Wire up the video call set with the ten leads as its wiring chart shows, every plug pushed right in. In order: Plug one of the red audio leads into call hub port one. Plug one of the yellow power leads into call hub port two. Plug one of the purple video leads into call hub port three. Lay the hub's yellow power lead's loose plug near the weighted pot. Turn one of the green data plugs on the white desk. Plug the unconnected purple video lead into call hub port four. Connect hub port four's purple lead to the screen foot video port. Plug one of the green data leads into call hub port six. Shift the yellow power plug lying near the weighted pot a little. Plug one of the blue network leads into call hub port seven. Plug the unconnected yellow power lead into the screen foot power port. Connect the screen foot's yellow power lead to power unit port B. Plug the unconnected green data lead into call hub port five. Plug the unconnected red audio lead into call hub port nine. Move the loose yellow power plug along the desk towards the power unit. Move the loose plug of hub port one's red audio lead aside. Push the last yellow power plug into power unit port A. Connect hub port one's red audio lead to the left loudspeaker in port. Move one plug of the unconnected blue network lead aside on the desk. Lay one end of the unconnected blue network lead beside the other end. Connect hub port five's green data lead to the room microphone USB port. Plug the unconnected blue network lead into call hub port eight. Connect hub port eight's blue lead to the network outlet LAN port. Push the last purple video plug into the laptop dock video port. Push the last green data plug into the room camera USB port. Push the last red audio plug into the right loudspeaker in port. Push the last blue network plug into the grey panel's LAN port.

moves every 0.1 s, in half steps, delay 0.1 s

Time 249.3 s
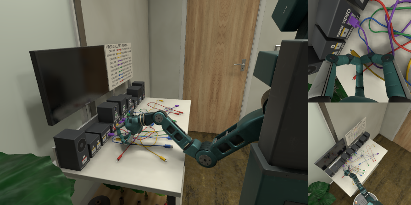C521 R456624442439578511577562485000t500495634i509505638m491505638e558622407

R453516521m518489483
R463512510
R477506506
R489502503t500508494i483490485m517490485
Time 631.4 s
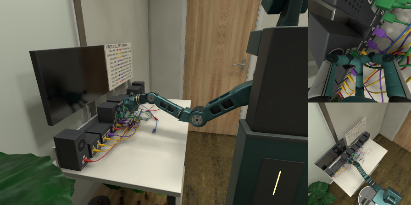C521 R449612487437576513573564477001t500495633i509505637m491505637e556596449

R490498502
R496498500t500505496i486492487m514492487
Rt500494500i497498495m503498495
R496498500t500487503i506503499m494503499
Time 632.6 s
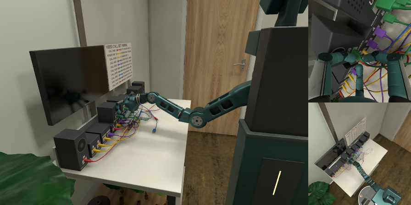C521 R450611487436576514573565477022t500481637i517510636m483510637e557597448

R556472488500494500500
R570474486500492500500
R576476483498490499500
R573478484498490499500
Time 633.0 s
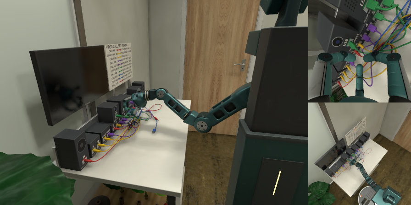C521 R463605484436576511573565480021t500481637i516509636m484509637e563603448

R556484488500492500500
R535490493501494498500
R515496497
hold
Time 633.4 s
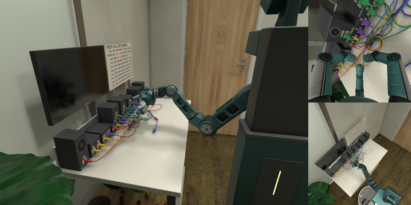C521 R474602482435576508574565484021t500481637i516509636m484509637e570608447

hold
hold
hold
B504500500
B510500500
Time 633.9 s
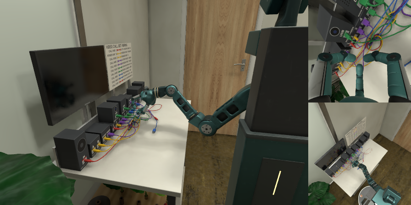C521 R474602482436576508575565484021t500481637i516509636m484509637e570608448

B518500500
B526500500
B533500500
R501500503 B540500500
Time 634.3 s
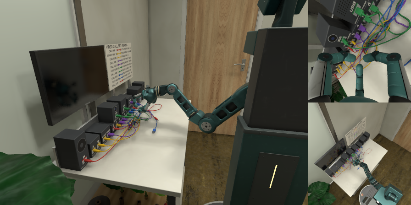C521 R476602490436576508575565484021t500481637i516509636m484509637e572608455

B546500500
B551500500
B556500500
B561500500
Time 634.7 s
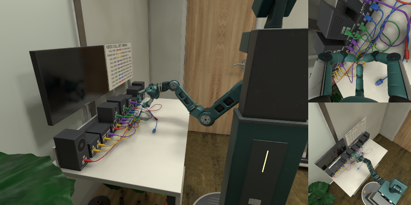C521 R480602511436576508575565484021t500481637i516509636m484509637e576608474

B565500500
B567500500
B569500500
B570500500
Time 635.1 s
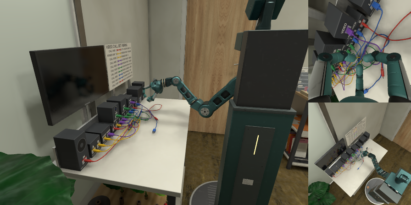C521 R487602539436576508575565484021t500481637i516509636m484509637e583608501

B571500500
B570500500
B569500500
B567500500
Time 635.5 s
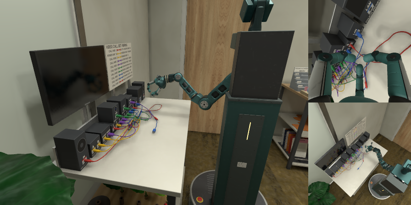C521 R494602569436576508575565484021t500481637i516509636m484509637e590608531

B565500500
B561500500
B556500500
B551500500
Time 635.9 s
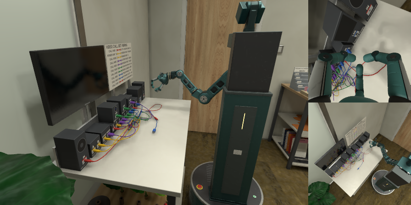C521 R501602597436576508575565484021t500481637i516509636m484509637e596608559

B545500500
B539500501
B533500501
B526500500
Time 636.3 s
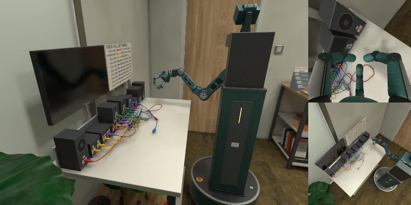C521 R505602615435576507575565484021t500481637i516509636m484509637e601608579

B518500500
B510500500
R500498496500500500500
hold
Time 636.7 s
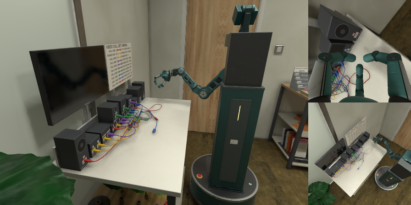C521 R506602622435576507575565484021t500481637i516509636m484509637e603608587

hold
hold
hold
R498502490501492498500
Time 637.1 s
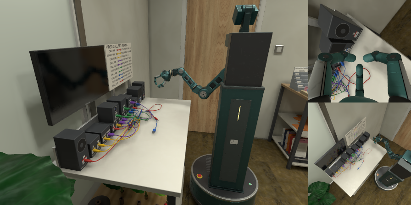C521 R506601621435576507575565484021t500481637i516509636m484509637e603608587

R495504475503482495500
R489508456505472491500
R485516441506460488500
R484524431508452484500
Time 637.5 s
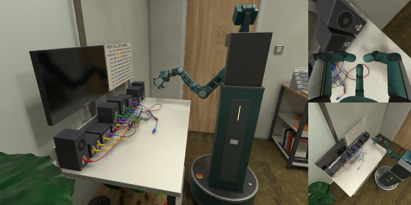C521 R505603614439579499579561499021t500481637i516509636m484509637e601607588

R481528427508450484500
R478534428507450486500
R478538428507450486500
R476544427508452484500
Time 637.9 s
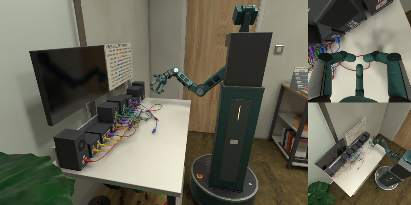C521 R501610598452586484580551533021t500481637i516509636m484509637e595602588

R475550426508452484500
R475554431507452486500
R478554437506456488500
R484542452505466489500
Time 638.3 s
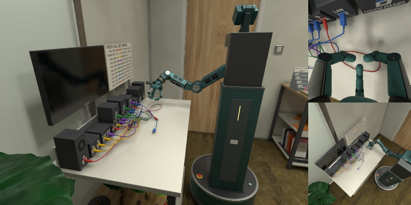C521 R496622582470592475567539563021t500481637i516509636m484509637e586594585

R490528468504478493500
R494514486502490496500
hold
hold
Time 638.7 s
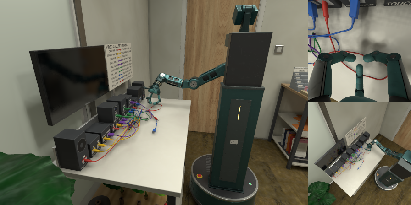C521 R494627576479594474559534573021t500481637i516509636m484509637e579586584

hold
R497510496
R494520490
R492528489
R493530492
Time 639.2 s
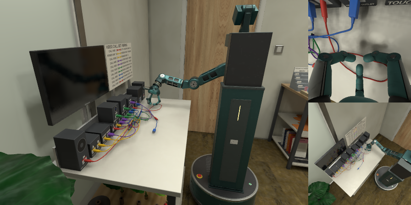C521 R493630575479594473559534573021t500481637i516509636m484509637e579586583

R496526494
R499516497
R500508500
hold
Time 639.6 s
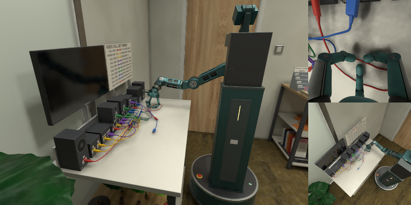C521 R492635574478594473559534573021t500481637i516509636m484509636e578585583

hold
Rt500503499i498499500m502499500
Rt500505499i496498500m504498500
R500506500t500505500
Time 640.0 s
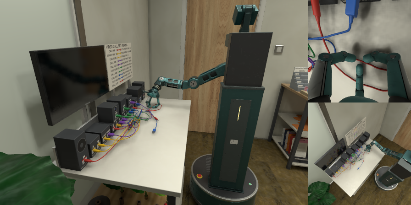C521 R492635574478594474559534573018t500482637i515509636m485509636e578585583

Rt500504500i496498501m504498501
Rt500504500i497498501m503498501
Rt500504500i497498501m503498501
Rt500504500i496498501m504498501
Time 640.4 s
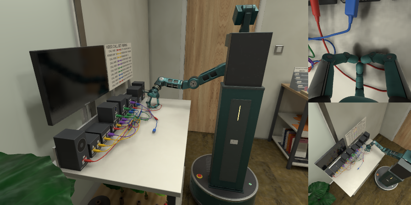C521 R492635574478594474559534573007t500488636i510506636m490506636e578585583

Rt500505500i496498500m504498500
Rt500505500i496498500m504498500
Rt500505500i495497500m505497500
R501504498t500506499i499500500m501500500
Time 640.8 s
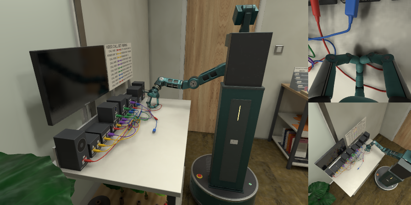C521 R492635574478594474559534573001t500492638i508504637m492504637e578585583

Rt500507495i493496494m507496494
Rt500512490i486492488m514492488
Rt500515487i481489483m519489483
hold
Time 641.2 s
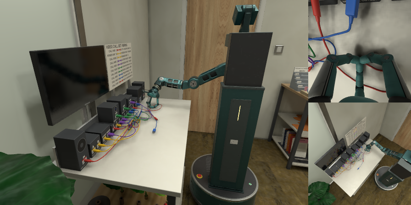C521 R492635574478594473559534573000t500495637i507504637m493504637e578585583

hold
hold
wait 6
R501494498
R501484498
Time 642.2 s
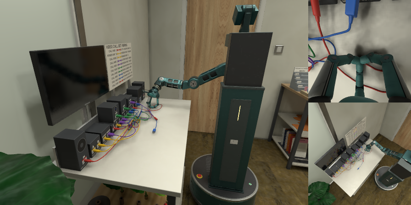C521 R492635574478594473559534573000t500496637i507504637m493504637e578585583

R500478500
R502478501
R502486501
hold
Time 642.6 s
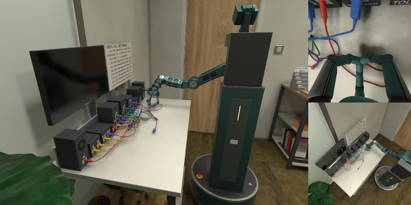C521 R492630574478594474559534573000t500496637i507504637m493504637e578585583

hold
R501500507
R503498515499502502500
R508496529
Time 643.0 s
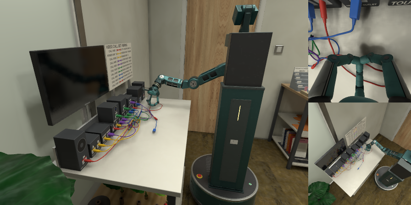C521 R492630575478594474560534573000t500496637i507504637m493504637e578585583

R511494539500502500500
R510492546500504500500
R512494547
R513494549501504498500
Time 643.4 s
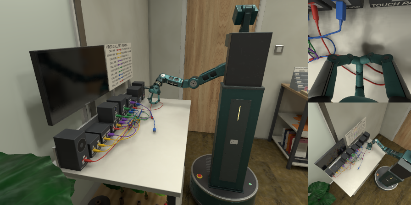C521 R494629583477594474561535571000t500496637i507504637m493504637e580585587

R513494549
R513494549500504500500
R513494549
R512492547500502500500
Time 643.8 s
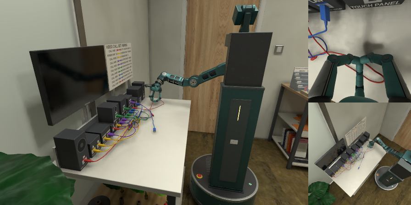C521 R497628594477594474563535569000t500496637i507504637m493504637e581584592

R510494541500502500500
R509496531500502500500
R506498519500502500500
R502498510
